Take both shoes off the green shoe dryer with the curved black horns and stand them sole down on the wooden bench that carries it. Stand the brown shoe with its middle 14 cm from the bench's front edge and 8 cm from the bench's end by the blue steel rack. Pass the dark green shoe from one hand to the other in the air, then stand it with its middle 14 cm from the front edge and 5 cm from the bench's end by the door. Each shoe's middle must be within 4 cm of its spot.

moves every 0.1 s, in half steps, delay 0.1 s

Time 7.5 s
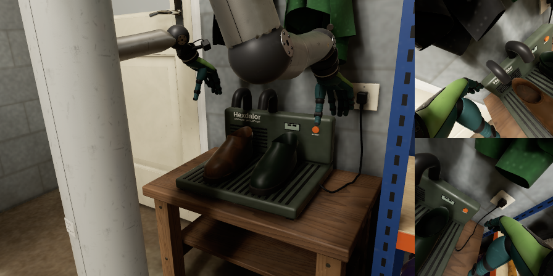C518 R580562471501600500567500574096t515488623i521606624m504606625r487607622l472604602e520510380 L499554535500600500432500427096t515512623i521394624m504394625r487393622l472396602e404510483

hold
R490496501499496498500
R475490500499490496500
R457484501496484493500
R441480503496476491500
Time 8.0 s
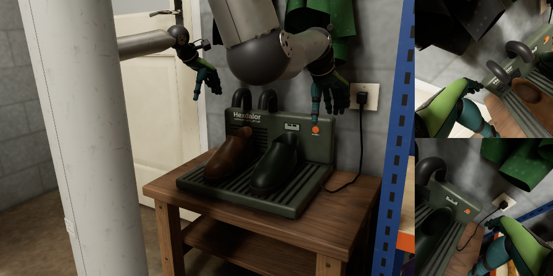C518 R576560471503600499564499577096t515488623i521606624m504606625r487607622l472604602e519510379 L499554535500600500432500427096t515512623i521394624m504394625r487393622l472396602e404510483

R429478506495472489500
R425478505494468487500
R426484509494466487500
R431490512494466487500
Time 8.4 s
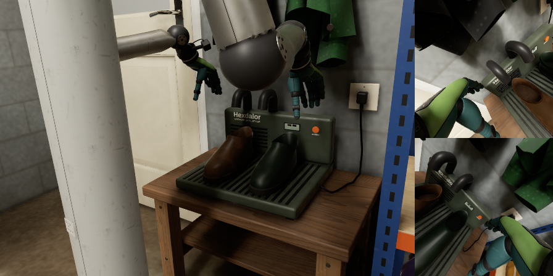C518 R561555473513599497545497589096t515488623i521606624m504606625r487607622l472604602e516511373 L499554535500600500432500427096t515512623i521394624m504394625r487393622l472396602e404510483

R436498515494468487500
R438502516494468487500
R440502516494466487500
R441504518494466487500
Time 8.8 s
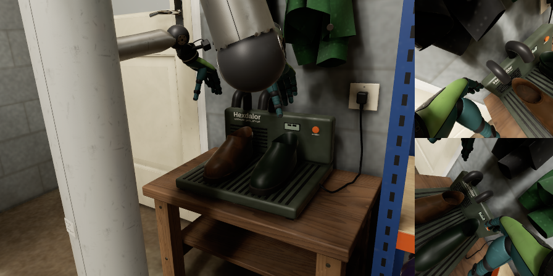C518 R547555476524597497521498598096t515488623i521606624m504606625r487607622l472604602e516511371 L499554535500600500432500427096t515512623i521394624m504394625r487393622l472396602e404510483

R441508518494466487500
R441510518494468487500
R442512517494468487500
R442514517494466487500
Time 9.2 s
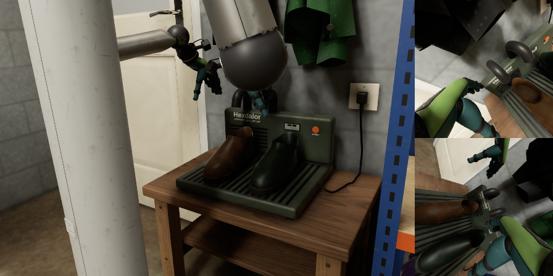C518 R534556480535594500496502600096t515488623i521606624m504606625r487607622l472604602e516511372 L499554535500600500432500427096t515512623i521394624m504394625r487393622l472396602e404510483

R447518518494466487500
R447520518494466487500
R449524518494466487500
R451526519494468487500
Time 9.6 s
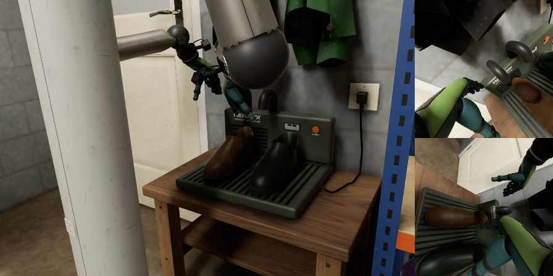C518 R523560484543590506471508595096t515488623i521606624m504606625r487607622l472604602e518511375 L499554536500600500432500427096t515512623i521394624m504394625r487393622l472396602e404510483

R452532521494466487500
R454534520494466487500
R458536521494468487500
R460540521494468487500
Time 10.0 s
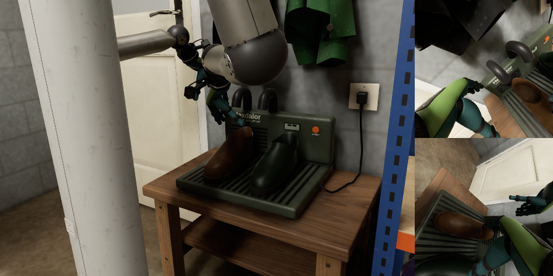C518 R513567489550585514449516584096t515488623i521606624m504606625r487607622l472604602e518510381 L499554535500600500432500427096t515512623i521394624m504394625r487393622l472396602e404510483

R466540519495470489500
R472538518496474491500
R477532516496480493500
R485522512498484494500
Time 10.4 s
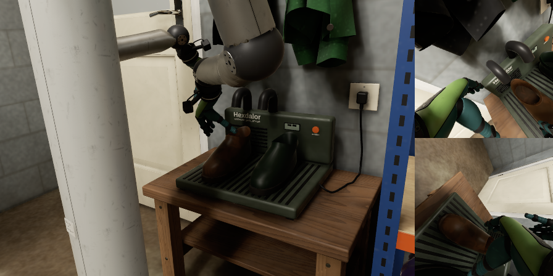C518 R506576493554582521434525571096t515488623i521606624m504606625r487607622l472604602e519510388 L499554535500600500432500427096t515512623i521394624m504394625r487393622l472396602e404510483

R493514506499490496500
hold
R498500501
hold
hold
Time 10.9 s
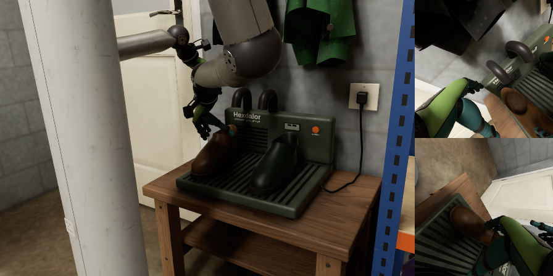C518 R505578495554580524431527567096t515488623i521606624m504606625r487607622l472604602e519509392 L499554535500600500432500427096t515512623i521394624m504394625r487393622l472396602e404510483

R491502506
R476502519501498502500
R459506532502494501500
R447516543504492501500
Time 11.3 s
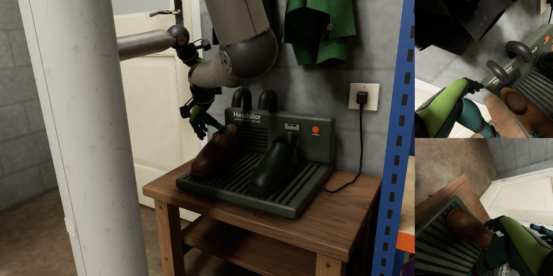C518 R501579498554581525430526567096t515488623i521606624m504606625r487607622l472604602e517510393 L499554535500600500432500427096t515512623i521394624m504394625r487393622l472396602e404510483

R460540544
R489570538
R510582528e479486561
R514576523e491478567
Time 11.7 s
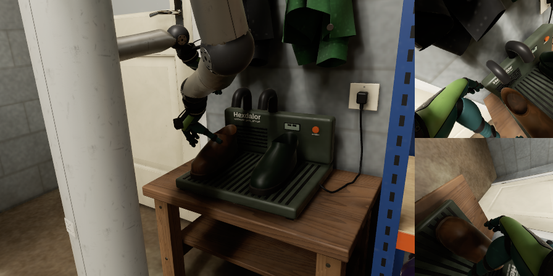C518 R495590506553580528428525565096t515488623i521606624m504606625r487607622l472604602e509509404 L499554535500600500432500427096t515512623i521394624m504394625r487393622l472396602e404510483

R515558519e495476561
R512540513e492478550
R508524508
hold
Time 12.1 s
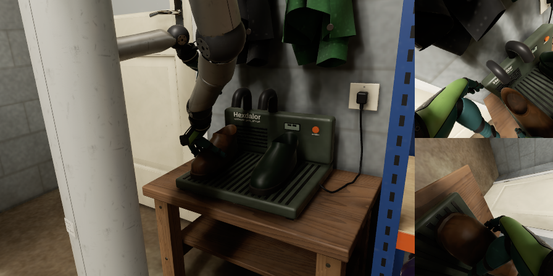C518 R498601510553580528428525565096t515488623i521606624m504606625r487607622l472604602e507504417 L499554535500600500432500427096t515512623i521394624m504394625r487393622l472396602e404510483

hold
hold
Ri500495501m500495500r500495500l500497502
hold
Ri500495501m500495500r500495500l500497502
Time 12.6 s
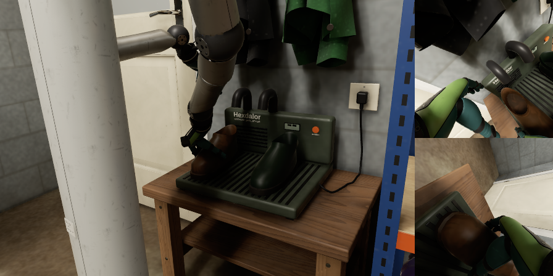C518 R498602510553580528428525565096t515487623i521605625m504606625r487606622l472604602e507504419 L499554535500600500432500427096t515512623i521394624m504394625r487393622l472396602e404510483

Ri500494500m500495500r500495500l500496502
Rm500495500r500495500
Ri500495500m500495500r500495500l500497502
Ri500501500m500495500r500495500
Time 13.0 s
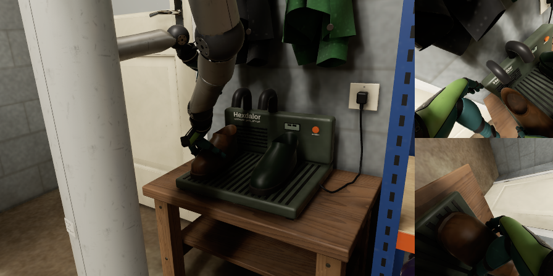C518 R498602510552580528428525565096t515487623i521598625m504598625r488598622l472599605e507504419 L499554535500600500432500427096t515512623i521394624m504394625r487393622l472396602e404510483

Ri500499500m500499500r500495500l500498501
Rt500515503i500491501m500497500r500496500l501495502
Rt501529505i500483501m500493500
Rt501537504i499479501m500489500r500494500
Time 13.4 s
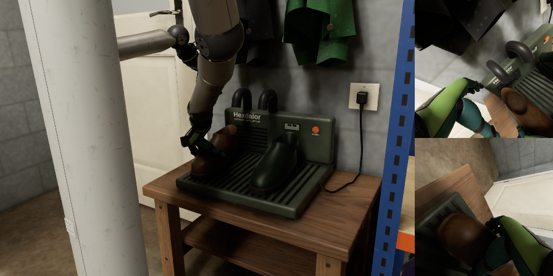C518 R498602510552580528428525565093t515489623i521597625m504597625r488594621l472595607e506504419 L499554536500600500432500427096t515512623i521394624m504394625r487393622l472396602e404510483

Rt501533503i499479501m500489500r500493500
Rt501534502i499476500m500485499l499498501
Ri500476500r500492500
Rr500492500
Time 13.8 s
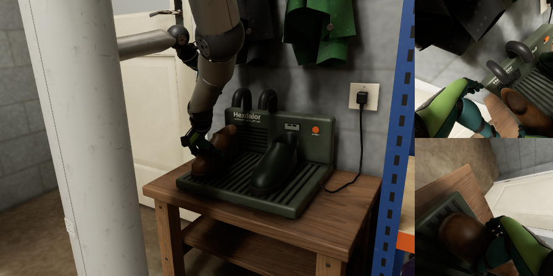C518 R498602510553580528428525565082t514497625i521594626m504594626r487593621l473591609e507504419 L499554535500600500432500427096t515512623i521394624m504394625r487393622l472396602e404510483

Rm500489499r500492500
hold
R495494495i499481499r500493500
R488482485e527506476
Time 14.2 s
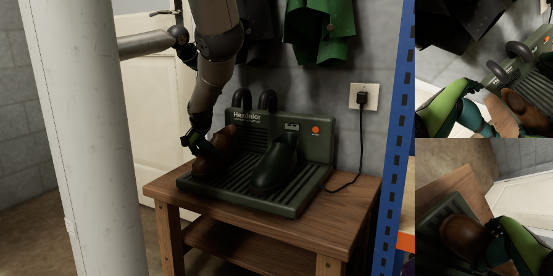C518 R498602510553580527428525565074t514501626i521589626m504590625r487589621l472589609e506504419 L499554535500600500432500427096t515512623i521394624m504394625r487393622l472396602e404510483

R482468470t501527499i499480498m500490499r501492500l500498500e540510456
R477454461500500500500
R471442452
R470432448499502498500t499527498i499479498m500490499r500493499l500499500
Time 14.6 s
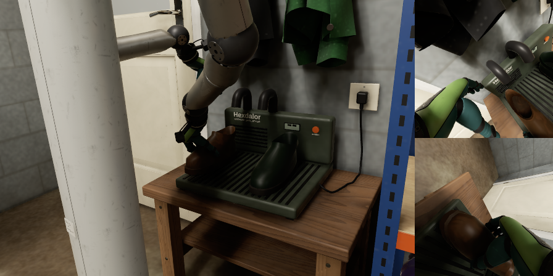C518 R494596504552581527428525565068t517505627i521588626m504587625r488584622l472587610e513506410 L499554536500600500432500427096t515512623i521394624m504394625r487393622l472396602e404510483

R482424449
R501420458502504499500t498527497i499479498l500498500
R514424467
R520436472500502500500
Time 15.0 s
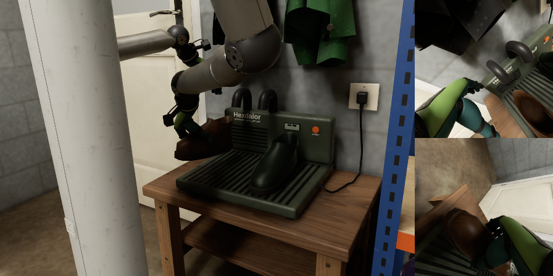C518 R491580493553580527429525566064t517506626i521586626m503585625r487582621l472586609e521508396 L499554536500600500432500427096t515512623i521394624m504394625r487393622l472396602e404510483

R522450480499502498500t498528496i500479497m501491498r500494500l500498500e520496472
R517466487499504498500
R508480492
hold
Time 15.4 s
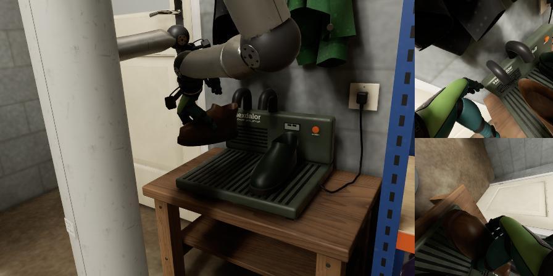C518 R494569488554580526430525567063t516506625i521584625m504583625r487580622l472583609e526507389 L499554535500600500432500427096t515512623i521394624m504394625r487393622l472396602e404510483

hold
Rt498529497m500493499l500499500
hold
R509498496
